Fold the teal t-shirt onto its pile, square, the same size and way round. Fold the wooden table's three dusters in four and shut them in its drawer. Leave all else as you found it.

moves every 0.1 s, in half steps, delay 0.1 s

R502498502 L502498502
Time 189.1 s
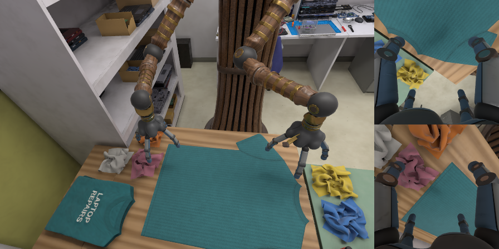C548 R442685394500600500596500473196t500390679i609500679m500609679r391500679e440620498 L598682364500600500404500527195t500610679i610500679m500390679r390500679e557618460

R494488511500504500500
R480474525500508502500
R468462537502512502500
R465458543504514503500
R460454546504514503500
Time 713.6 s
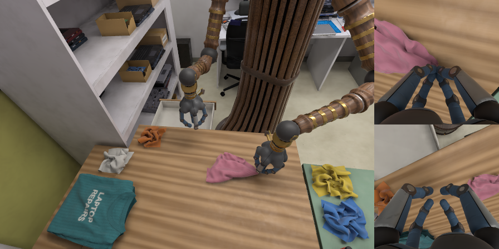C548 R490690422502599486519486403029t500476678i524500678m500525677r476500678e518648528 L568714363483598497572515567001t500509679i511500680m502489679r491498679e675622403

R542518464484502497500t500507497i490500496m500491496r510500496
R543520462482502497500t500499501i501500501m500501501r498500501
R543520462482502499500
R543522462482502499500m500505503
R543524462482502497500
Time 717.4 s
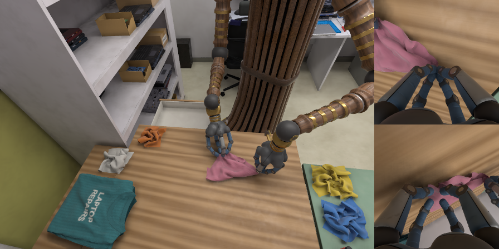C548 R523719394512579440517439423029t500477678i524500679m500525678r475500679e536652537 L568714363483598497572515567001t500509679i511500680m502489679r491498679e675622403

R515502535
R517502535t500494503
R519504533
R519504531t500494503
R517502531t500493503
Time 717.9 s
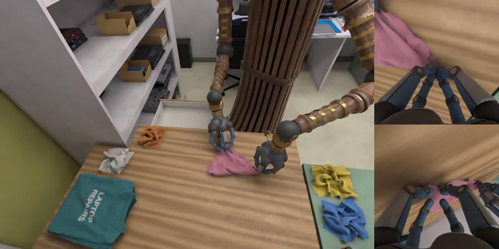C548 R528719403512579440517439423028t500477678i524500679m500525678r475500679e544653545 L568714363483598497572515567001t500509679i511500680m502489679r491498679e675622403

R518504529t500492503
R516504527
R515504523t500492504
R510502514t500491504
Rt500491504
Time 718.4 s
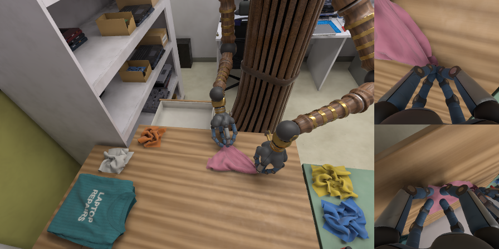C548 R531719408512579440517439423028t500477678i524500679m500525678r475500679e551653550 L568714363483598497572515567001t500509679i511500680m502489679r491498679e675622403

R501504504t500491504
hold
R501500504t500488504i503500500m500503500r497500500
R501482508t500481503i509500500m500508500r492500500
R498464510t500480503
R497466506508502499500t500485501
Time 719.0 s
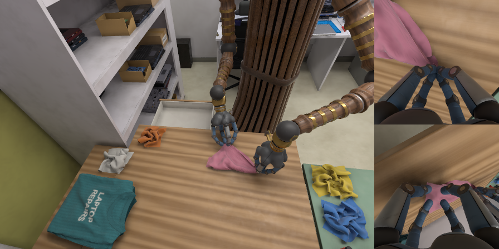C548 R532716409512579440517439423045t500464681i529500678m500529678r471500679e552653551 L568714363483598497572515567001t500509679i511500681m502489679r491498679e675622403

R500478502518506501500t500502498
R498486500524510502500t500509497
R498488500526512502500t500510498
R498488498526512502500
R498490498528510501500
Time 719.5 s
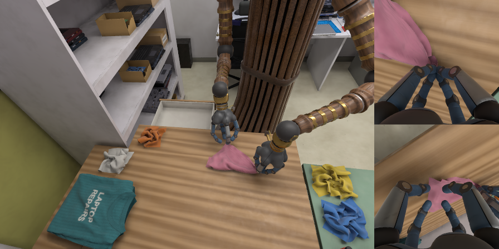C548 R531711410507589455510455411047t500466679i533500679m500532679r467500679e546653545 L568714363483598497572515567001t500509679i511500680m502489679r491498679e675622403

R500492498528510501500
R497492495528512501500
R499494496528512501500
R497494493528510502500
R497496491526510502500
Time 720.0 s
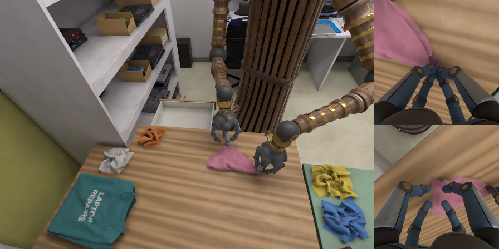C548 R530710409502598480500480402046t500467679i533500679m500532679r467500679e531650529 L568714363483598497572515567001t500509679i511500680m502489679r491498679e675622403

R497496491524510500500
R497496493520508499500
R499496494516506501500
R500496498510504502500
hold
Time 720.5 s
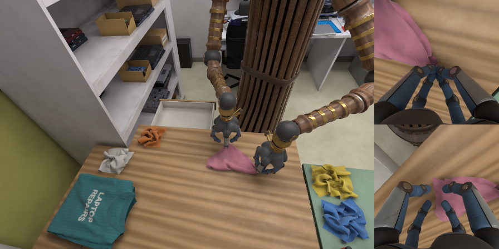C548 R530710407500600500492500400046t500467679i533500679m500532679r467500679e521644512 L568714363483598497572515567001t500509679i511500680m502489679r491498679e675622403

hold
R500500502
hold
R502500502t500503500i498500500m500498500r503500500
R509510506500506500500t500502499i497500499m500497499r503500499
R517522509500510500500t500507497i490500496m500490496r510500496
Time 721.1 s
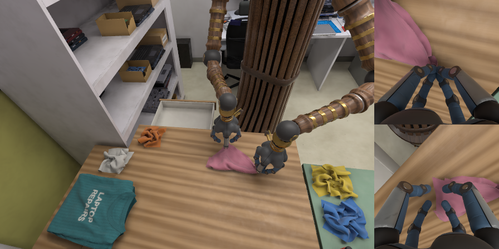C548 R530710407500600500492500400045t500468679i533500679m500532679r468500679e521644511 L568714363483598497572515567001t500509679i511500680m502489679r491498679e675622403

R515530508498512500500t500501500i499500500m500499500r501500500
R507534505498510500500t500505498i494500497m500494497r507500497
R504536503t500498501i503500502m500503502r497500502
R502532502t500502499i497500499m500497499r504500499
R500518502t500506497i491500496m500491496r510500495
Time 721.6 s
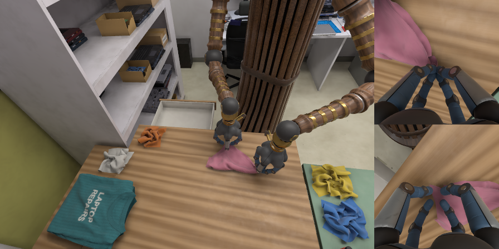C548 R533718408500600500483500401034t500473677i526500676m500526676r475500677e523644512 L568714363483598497572515567001t500509679i511500680m502489679r491498679e675622403

Rt500499500i500499500m500500501r501500500
Rt500496503i506500503m500506503r493500503
Ri508500504
hold
R500500502
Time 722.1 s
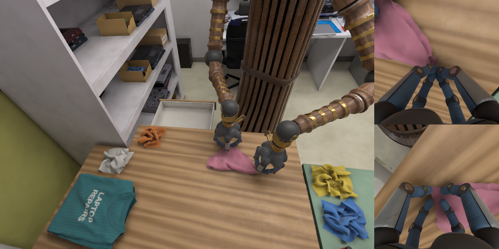C548 R533721408500600500484500401038t500471679i528500678m500528678r473500678e523644512 L568714363483598497572515567001t500509679i511500680m502489679r491498679e675622403

R500502502
R502504502
R502504502
R499504504i501500501
Ri502500501
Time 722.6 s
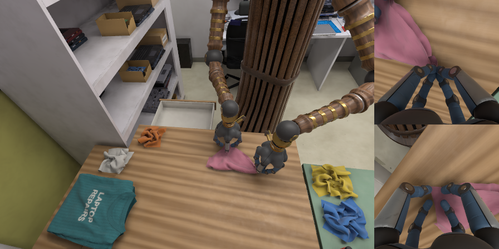C548 R533721408500600500484500401039t500470679i529500678m499529678r471500679e523644512 L568714363483598497572515567001t500509679i511500680m502489679r491498679e675622403

Rm501502501
Ri502500501
Rt500500499
hold
Ri502500502m501503502
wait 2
Rt500504501i496500501m500496501r504500501
Ri495500500r504500500
Rt500504500i495500500m500495500r505500500
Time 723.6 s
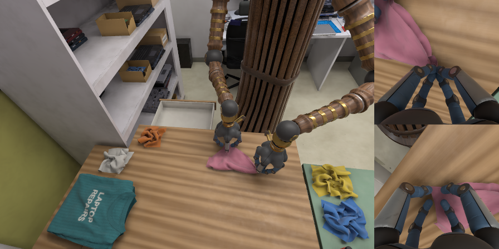C548 R533721408501600499484499401036t500472679i527500679m500527679r472500679e523645512 L568714363483598497572515567001t500509679i511500680m502489679r491498679e675622403

R501504504t500506500i495500500m500494500r506500500
Ri495500500m500495500r505500500
Rt500505500i495500500m500495500r506500500
R499506506t500506500i495500500m500495500r506500500
Rt500506500i495500500m500495500r506500500
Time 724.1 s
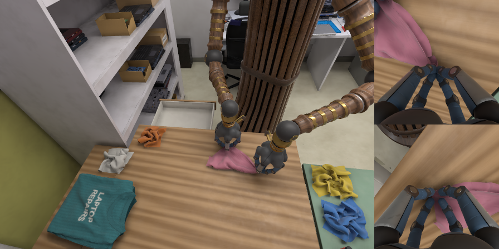C548 R533721408500600499484499401020t500480679i520500679m500519679r480500679e524645512 L568714363483598497572515567001t500509679i511500680m502489679r491498679e675622403

Rt500506500i495500500m500496500r507500499
Rt500506499i494500499m500495500r507500499
Rt500506499i494500499m500495500r507500499
R503506505t500506499i493500499m499495500r508500499
R503506505t500506499i497500498m499494499r503500498
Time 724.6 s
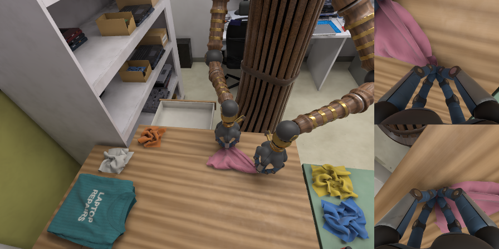C548 R532721408500600500483500401008t500487680i516500680m501514680r484500681e523644512 L568714363483598497572515567001t500509679i511500680m502489679r491498679e675622403

Rt500501499i497500498m499493499
R501506504t500503499i495500498m500496499r505499498
Rt500508496i487500494m500490494r515499494
Rt500514492i479500488m500483488r523500488
R501506504t500518489i473500483m500477484r528500482
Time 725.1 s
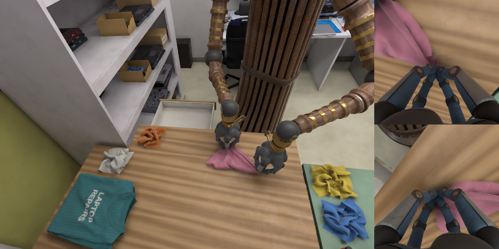C548 R532721408500600500484500401001t500489680i515500680m499510679r486500681e523644512 L568714363483598497572515567001t500509679i511500681m502489679r491498679e675622403

hold
Rm501480487
hold
hold
hold
hold
hold
R501508504
R501506504
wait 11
R501492504 L500488502498508500500e501486484
R501480504 L499476504496516497500
R502468502r525500484 L499468506494522497500
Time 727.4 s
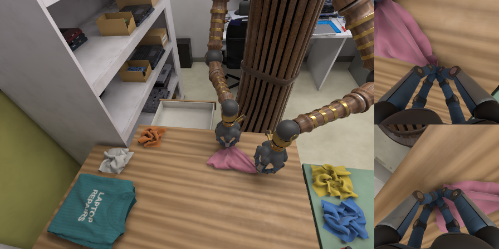C548 R533720408500600500484500401000t500494677i513499680m499507677r488500680e523644512 L568713363483598497575515564001t500509679i511500681m502489679r491498679e675621402

R502460502 L499464506494524497500
R500458500 L497462506495526495500
R500458500 L497462506495526495500
R500458500 L497464506497526495500
R502460500 L497464506496524497500
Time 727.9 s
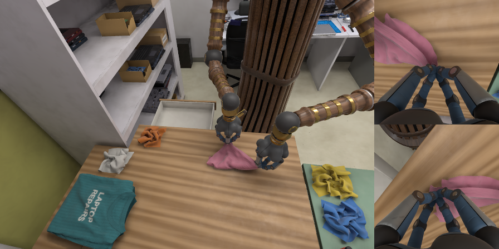C548 R533709407500600500484500401000t500493678i513499680m500507677r488500680e523644512 L568703364486599495589515544001t500509679i512500681m502489679r491498679e676613394

R502464500 L499468506494520497500
R502470502 L499472506496518497500
R502482502 L499484504
L499494504500504500500
hold
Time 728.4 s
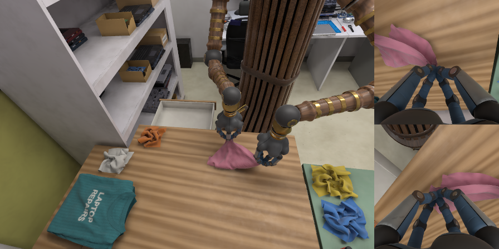C548 R533702407500600500484500401000t500493678i513499680m500507677r488500680e522643511 L567697365487599495595514529001t500509679i512500681m502489679r491498679e677607388

hold
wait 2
R495488503498500502500 L500494502498506500500
R491478503497498504500 L497490504496516497500
R492474501495496503500 L497486504494520497500
R490472498495496505500 L497486504494522499500
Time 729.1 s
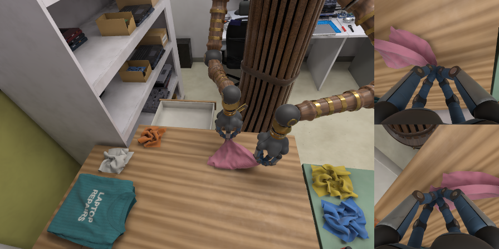C548 R532700407499600499484499401000t500493678i513499680m500507677r488500680e522644511 L567696365487599494596514523001t500509679i512500681m502489679r491498679e676605387

R490470500495496505500 L495484503494524499500
R488468500495496505500 L495482503494524497500
R488466502495496505500 L495480505494526497500
R486466502495494507500 L493478505492528497500
R486464500495494507500 L493476505492528499500
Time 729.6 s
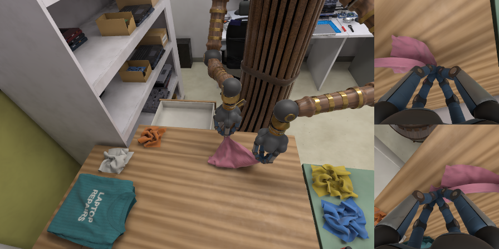C548 R529691406495600494488493401000t500493678i513499680m500507677r488500680e521644512 L566692365488599492599512499001t500509679i512500681m502489679r491498679e676599381

R486464500495496507500 L493474505494528499500
R484462501495496507500 L493474505494530497500
R484462501495494507500 L491472505492532497500
R484460501495494507500 L491470507492532497500
R484460501493494507500 L491468507492530497500
